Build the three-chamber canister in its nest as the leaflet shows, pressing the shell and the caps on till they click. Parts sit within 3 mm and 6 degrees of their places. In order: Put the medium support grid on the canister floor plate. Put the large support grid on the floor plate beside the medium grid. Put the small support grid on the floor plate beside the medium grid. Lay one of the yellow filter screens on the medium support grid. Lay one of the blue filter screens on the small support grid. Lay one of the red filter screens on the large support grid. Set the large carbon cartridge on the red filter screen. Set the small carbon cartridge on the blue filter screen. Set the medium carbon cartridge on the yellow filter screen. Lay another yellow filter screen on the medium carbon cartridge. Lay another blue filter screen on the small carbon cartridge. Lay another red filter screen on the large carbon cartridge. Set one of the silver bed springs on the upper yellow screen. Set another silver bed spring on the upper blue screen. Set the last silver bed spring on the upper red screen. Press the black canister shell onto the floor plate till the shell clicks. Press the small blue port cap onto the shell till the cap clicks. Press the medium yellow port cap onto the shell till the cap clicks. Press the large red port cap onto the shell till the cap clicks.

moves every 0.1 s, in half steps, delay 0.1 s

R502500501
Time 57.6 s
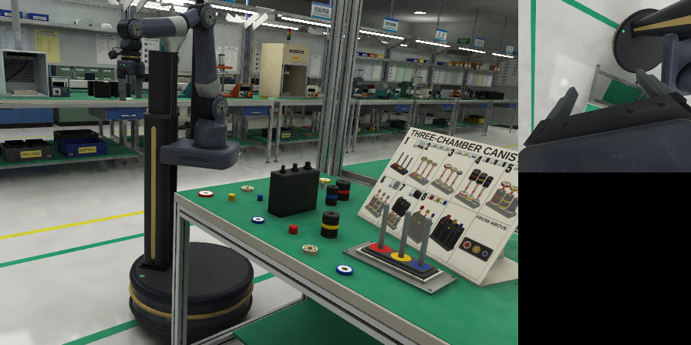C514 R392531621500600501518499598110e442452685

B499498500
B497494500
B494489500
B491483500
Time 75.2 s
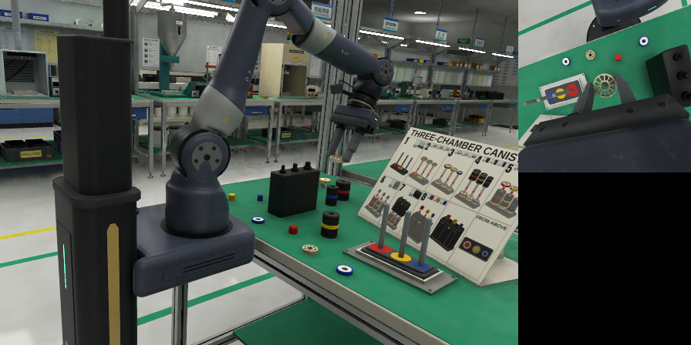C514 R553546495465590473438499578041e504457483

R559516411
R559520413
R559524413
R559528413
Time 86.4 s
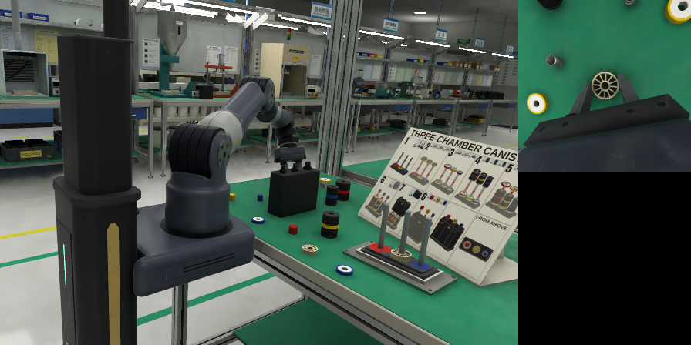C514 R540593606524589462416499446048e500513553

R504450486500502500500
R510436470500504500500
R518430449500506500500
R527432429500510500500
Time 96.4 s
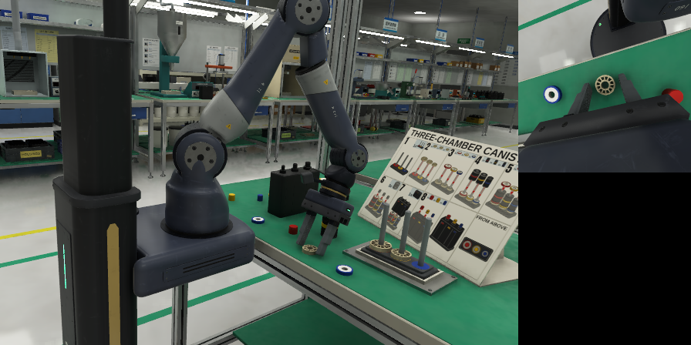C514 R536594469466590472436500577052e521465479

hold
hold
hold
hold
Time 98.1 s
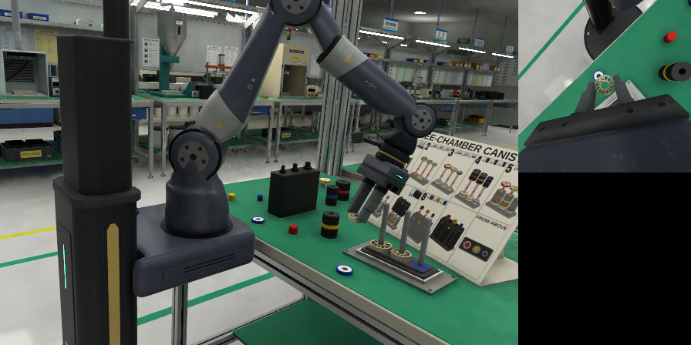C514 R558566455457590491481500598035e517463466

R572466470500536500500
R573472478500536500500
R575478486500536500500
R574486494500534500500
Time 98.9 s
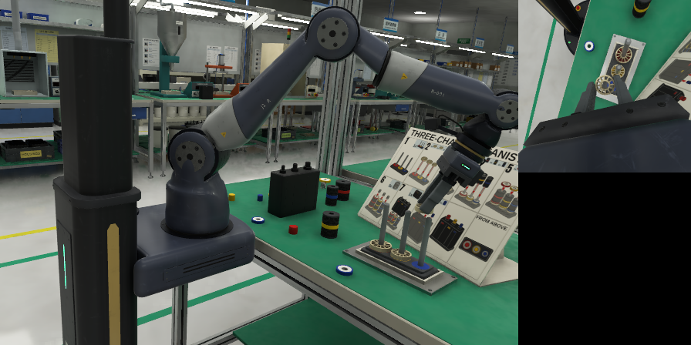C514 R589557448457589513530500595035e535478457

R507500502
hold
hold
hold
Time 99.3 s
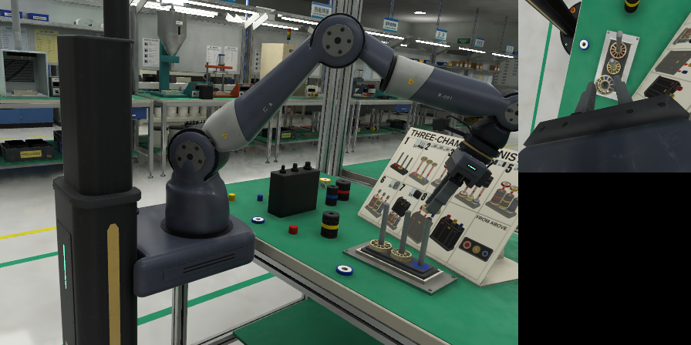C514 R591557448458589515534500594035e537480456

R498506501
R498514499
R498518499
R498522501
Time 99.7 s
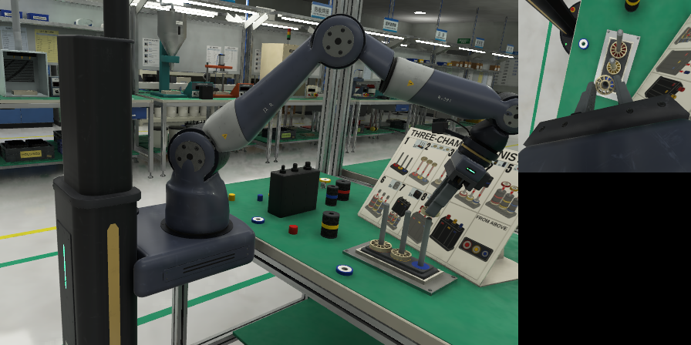C514 R591559448458589515534500594035e538480456

R498528501
R498534501
R498546501
R498560501
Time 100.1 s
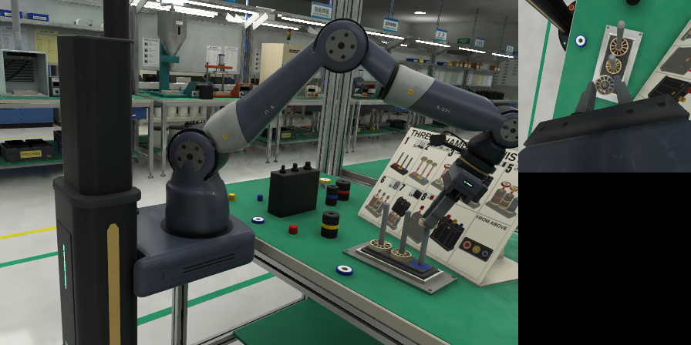C514 R591566448458589515534500594035e539482456

R498572501
R498576501
R498566501
R498548501
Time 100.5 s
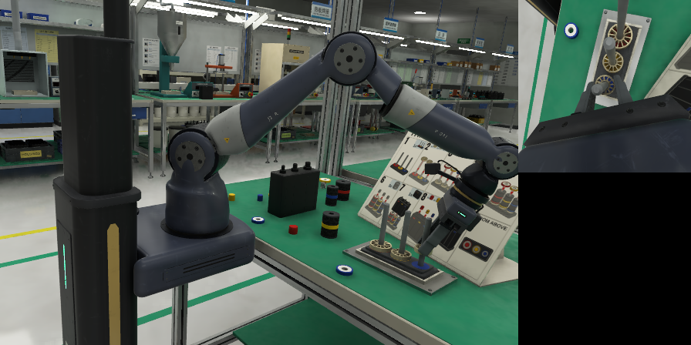C514 R591582448457589515534500594035e543488455

R500528500
R500516500
hold
hold
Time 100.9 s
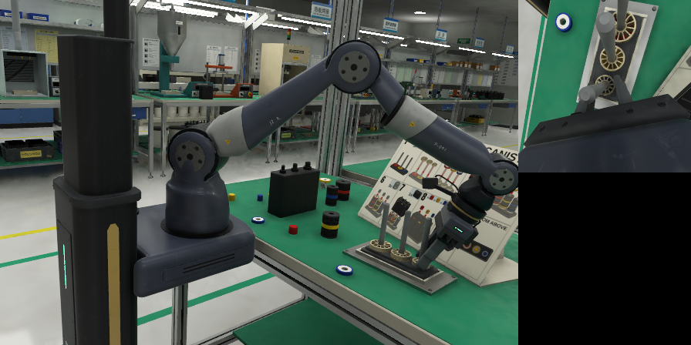C514 R591588448458589515534500594035e546491454

R498500501499500498513
hold
hold
hold
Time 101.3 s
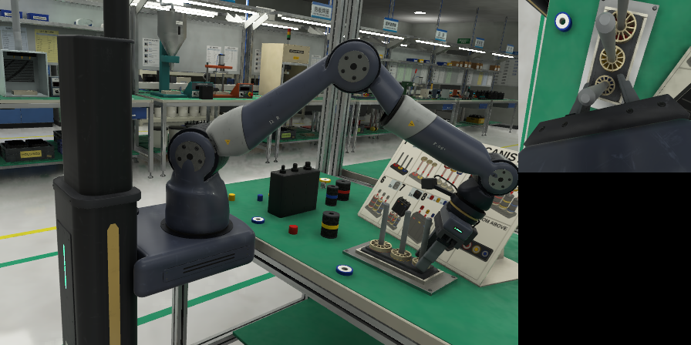C514 R591588448458590515534500594048e546491454

R498496501
R498484501
R498468501
R498444501
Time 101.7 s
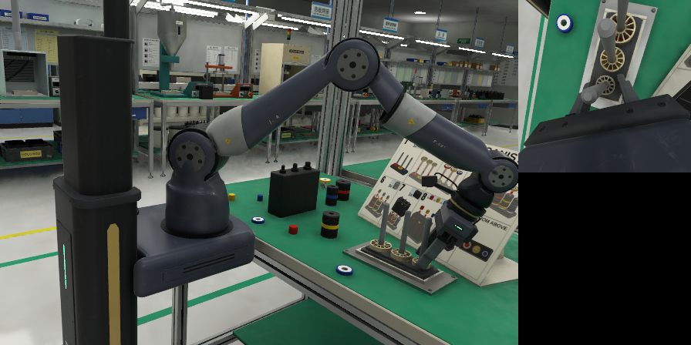C514 R591586448459590515534500594048e545490454

R498422501
R500404500
R499394502
R494392516501504502500
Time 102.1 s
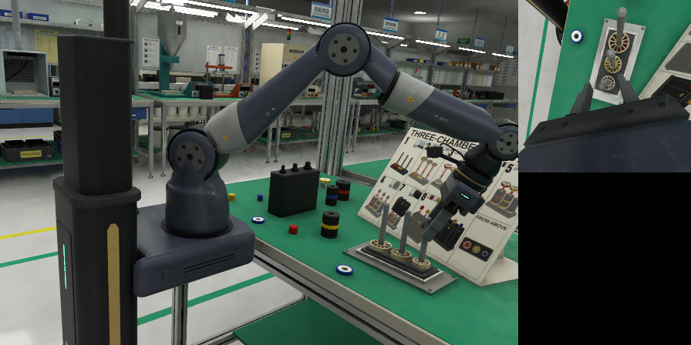C514 R591568448459590515534500594048e541484456

R492404536501508502500
R489432566500514500500
R485464594500520500511
R481486610500524500500
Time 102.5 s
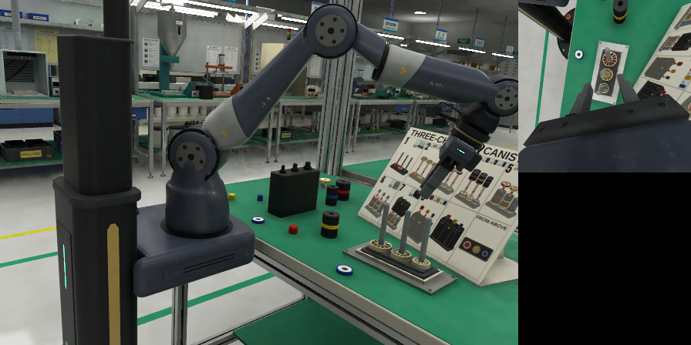C514 R589550462460590519543501590052e532474462

R482498612500526500500
R484502612500526500500
R482502614502524499500
R482502612502524499500
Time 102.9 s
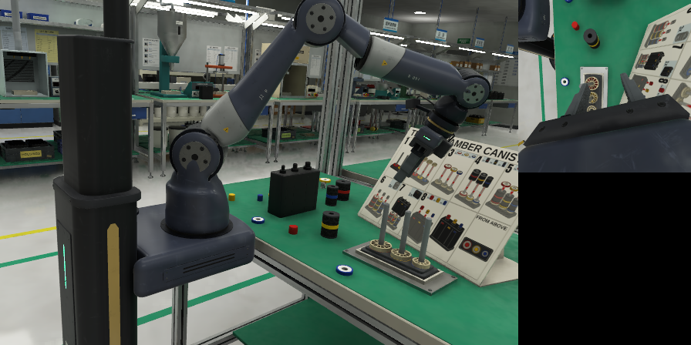C514 R586550483464590524558501582059e528470469

R482502612502526499500
R481502610500526500500
R482502612500526500500
R481504610502526499500
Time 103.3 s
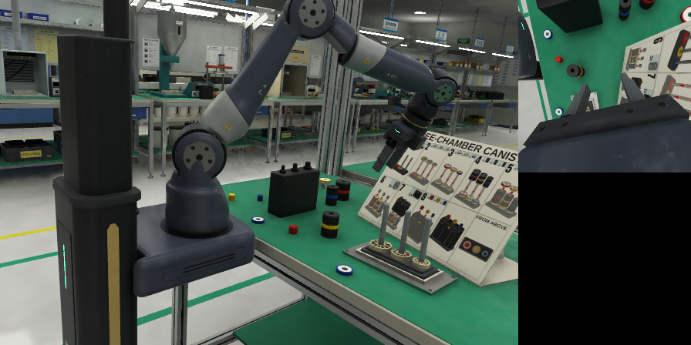C514 R582551507469590530572501570059e524467477

R481506610502528499500
R481508610500528500500
R481510608500526500500
R481512608502526499500
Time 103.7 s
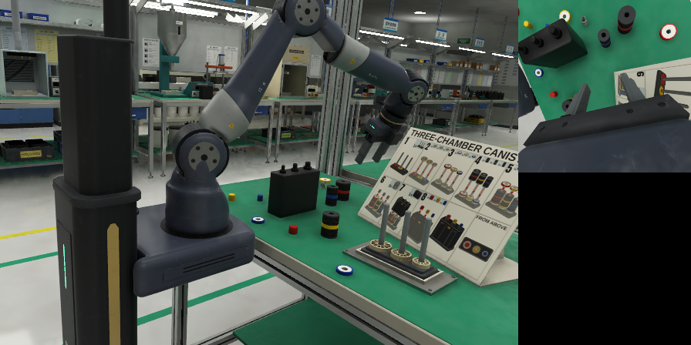C514 R578553531476590536584501554059e520465485

R483514608502526499500
R485518609500526500500
R487520608499526498500
R489522608501526498500
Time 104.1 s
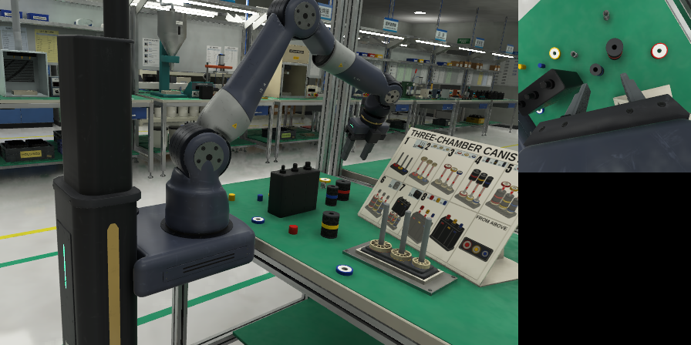C514 R574557555483590539593501536059e518466494

R491526607502526499500
R493530607502524499500
R494532604502524499500
R495532602502524499500
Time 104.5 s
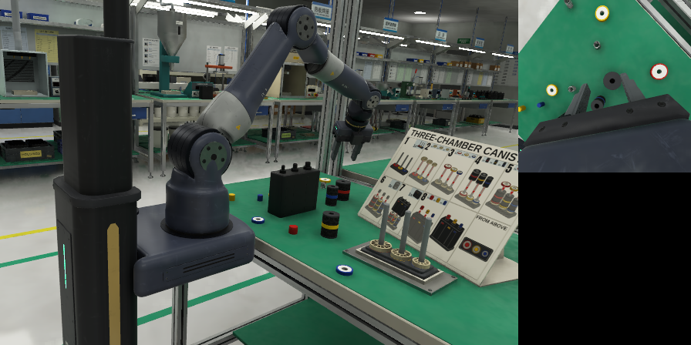C514 R572563579492590542598501519059e518471506

R497536601502524499500
R495540602502524499500
R495542602499524498500
R497540599499524498500
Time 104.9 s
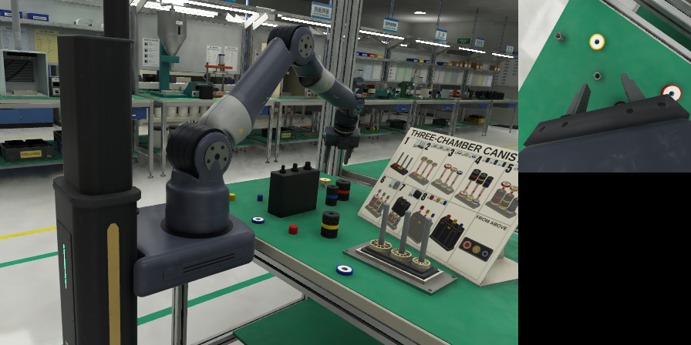C514 R571573604500591543600500498059e520483523

R496542595502524499500
R495540587502522499500
R495532575502518499500
R497522553502512499500
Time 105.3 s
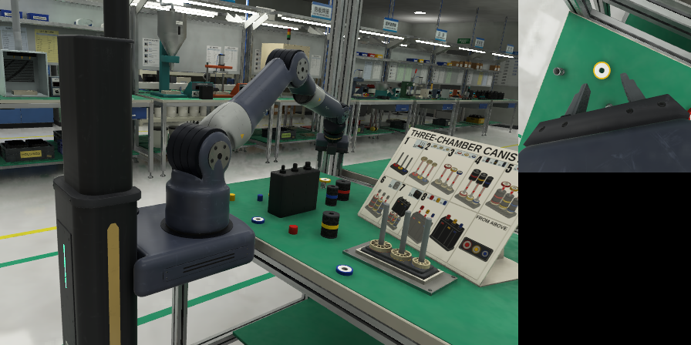C514 R570580622507590542599500484059e520494533

R499514532502508499500
R500506515
hold
hold
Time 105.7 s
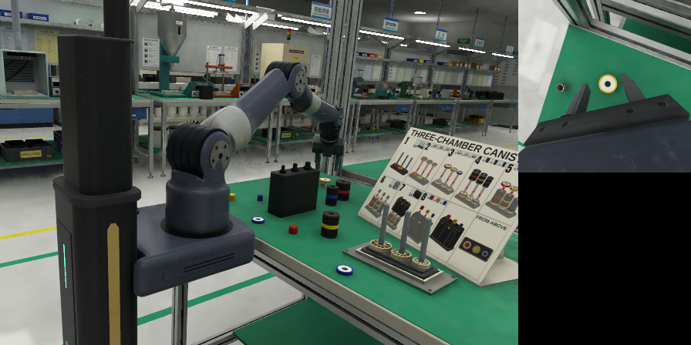C514 R570583628509590542598500478059e519502538

hold
hold
hold
R501496496
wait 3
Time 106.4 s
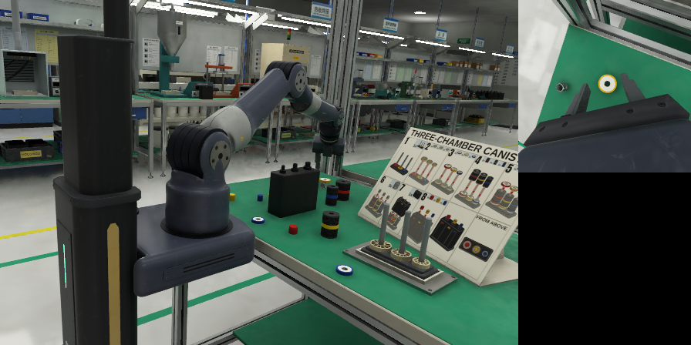C514 R570583628509590542598500479059e519502538

R499514498
R501530498
R501542498
R499540498
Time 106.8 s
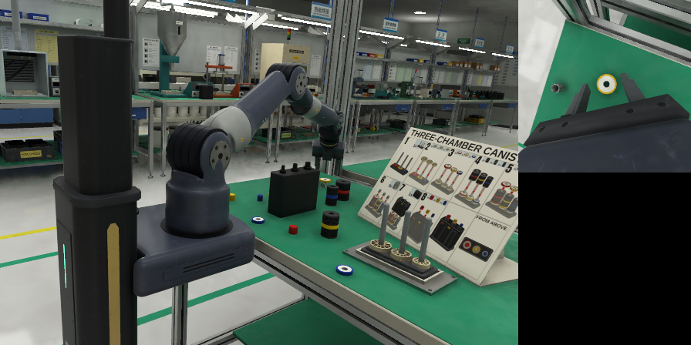C514 R570588628509590542598500479059e520504538

R499534498
R499520498
R499508498
hold
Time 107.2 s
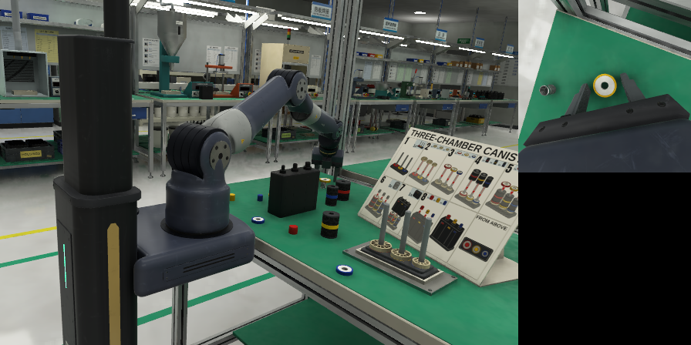C514 R570594628509590542598500479059e521507540

hold
R499498498500500500479
hold
hold
hold
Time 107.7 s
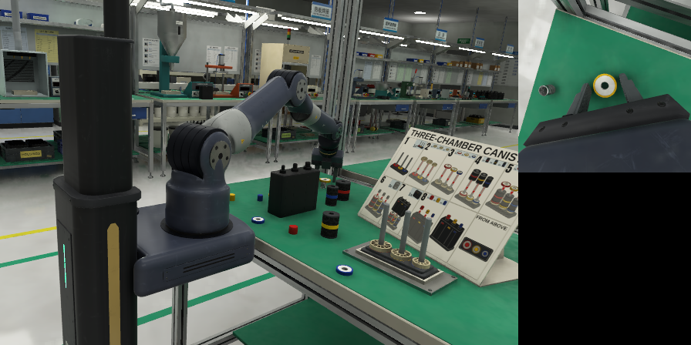C514 R570595628509590542598500479050e521508540

hold
hold
R501494498500500500495
R501484496
R500468494
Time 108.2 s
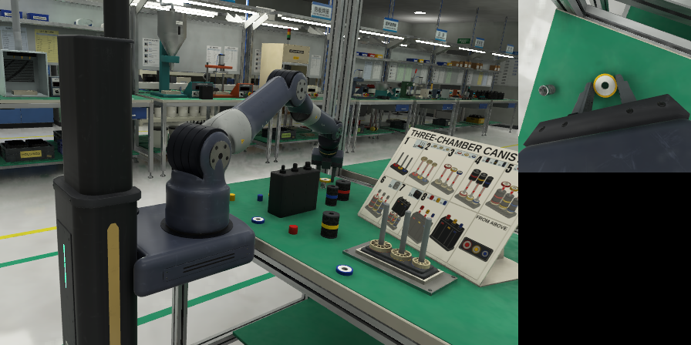C514 R570594628509590542598500479042e521508540

R500450479500502500500
R502436460500506500500
R504436432500508500500
R508444410500510500500
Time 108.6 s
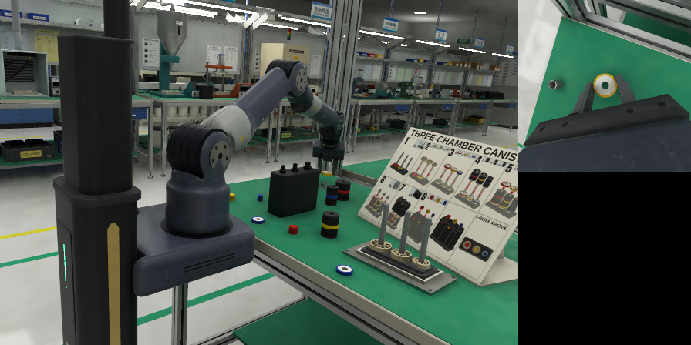C514 R570585624510590542597500477042e519499536

R510454397500512500500
R507462393498512501500
R507466391498512501500
R508468389500512500500
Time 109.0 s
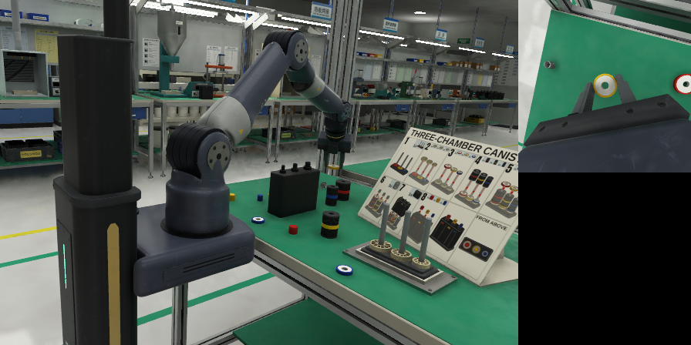C514 R572575603514590541595500469042e517481523

R509470391500512500500
R508472389498512501500
R509474391498512501500
R511476390500514500500
